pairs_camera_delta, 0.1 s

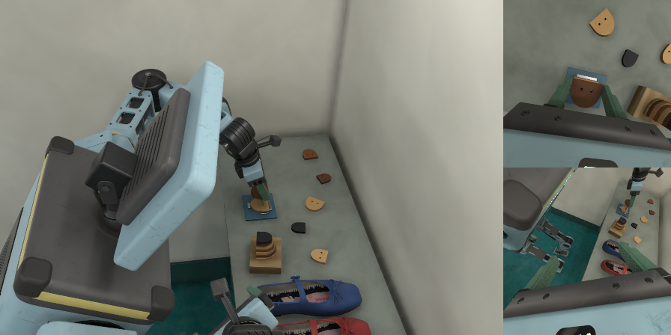R -44 255 831, -25 3 97, 76 -61 22, 110. L 35 58 1364, 35 67 66, 13 66 -74, 55. Base. Camera 1800, 0 -75 -66

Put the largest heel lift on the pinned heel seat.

R: position x=+0 y=+0 z=+0 | L: position x=+0 y=+3 z=+3 rotation rx=+0.0 ry=+0.1 rz=+0.0 grip=-10 | base forward=+0 left=+0 turn_left=+0.0
